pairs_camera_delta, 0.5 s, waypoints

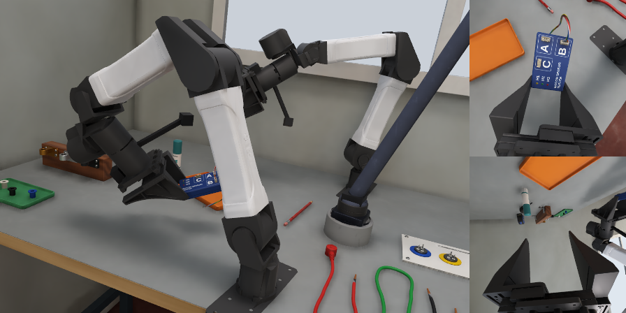R 3 -109 1015, -86 50 1, 19 34 -92, 75. L -104 63 780, 52 73 45, 11 47 -88, 55. Camera 409, 10 -94 -31

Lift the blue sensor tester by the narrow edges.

R: position x=+28 y=+5 z=-107 rotation rx=+3.3 ry=-12.7 rz=-10.6 grip=-27 | L: position x=+40 y=-33 z=+33 rotation rx=+2.8 ry=-12.1 rz=-14.5 grip=-10
